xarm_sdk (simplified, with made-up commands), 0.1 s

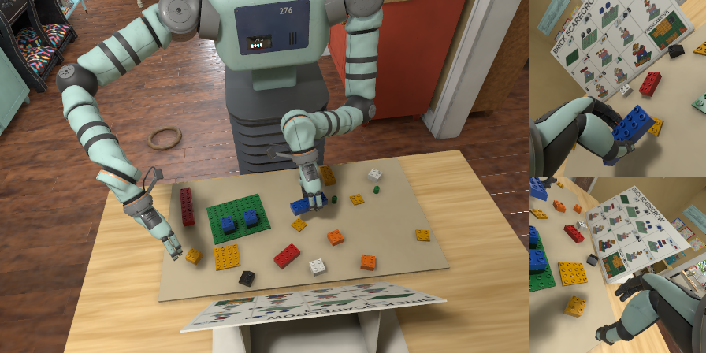R 517 -312 895, 1 0 -100, 82 57 1, 55, tips 12 5 105, 17 73 105, 3 73 105. L 420 41 864, -1 1 -100, -96 -27 0, 26, tips 13 -19 104, 18 -57 105, 4 -58 105. Base. Camera 965 -72 1594, -67 0 -75, 9 99 -8
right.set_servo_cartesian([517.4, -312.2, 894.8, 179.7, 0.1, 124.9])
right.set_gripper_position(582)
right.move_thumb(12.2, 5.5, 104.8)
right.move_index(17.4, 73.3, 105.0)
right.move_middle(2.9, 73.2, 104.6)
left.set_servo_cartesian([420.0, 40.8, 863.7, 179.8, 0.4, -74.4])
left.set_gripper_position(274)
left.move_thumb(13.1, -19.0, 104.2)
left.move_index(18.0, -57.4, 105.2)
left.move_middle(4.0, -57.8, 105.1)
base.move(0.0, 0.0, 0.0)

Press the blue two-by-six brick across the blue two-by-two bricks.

right.set_servo_cartesian([516.9, -312.4, 894.5, 179.7, 0.2, 124.8])
right.set_gripper_position(587)
right.move_thumb(12.3, 5.5, 104.8)
right.move_index(17.3, 73.8, 104.9)
right.move_middle(3.0, 73.7, 104.5)
left.set_servo_cartesian([421.3, -9.4, 871.0, 180.2, -0.2, -75.3])
left.set_gripper_position(116)
left.move_thumb(15.0, -41.7, 96.8)
left.move_index(17.0, -42.9, 100.6)
left.move_middle(4.2, -49.7, 102.1)
base.move(0.1, -0.1, 0.0)
